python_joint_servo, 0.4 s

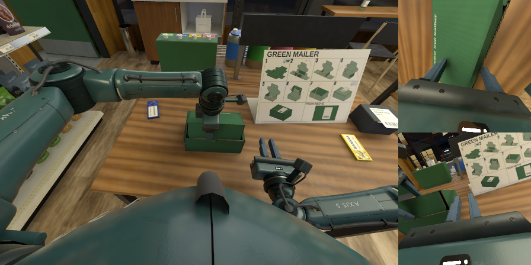R joints 54 53 -113 136 -48 -97 109, 398 -190 129, 100 -5 -8, -5 -100 -4, 18. L joints 84 14 -92 96 67 -85 -6, 473 -12 118, 29 0 -96, -96 0 -29, 80. Torso joints 352. Base. Head 3 50. Camera 106 4 515, 64 4 -77, 6 -100 0
right.servo_j([0.942, 0.922, -1.975, 2.374, -0.833, -1.695, 1.896])
right.gripper.move(0.018)
left.servo_j([1.468, 0.240, -1.609, 1.678, 1.173, -1.482, -0.112])
left.gripper.move(0.080)
torso.move(0.352)
base.move(0.000, 0.000, 0.000)
head.move(0.057, 0.876)

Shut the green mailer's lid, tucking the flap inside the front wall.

left.servo_j([1.455, 0.225, -1.565, 1.617, 1.318, -1.534, -0.180])
left.gripper.move(0.092)
head.move(0.056, 0.874)
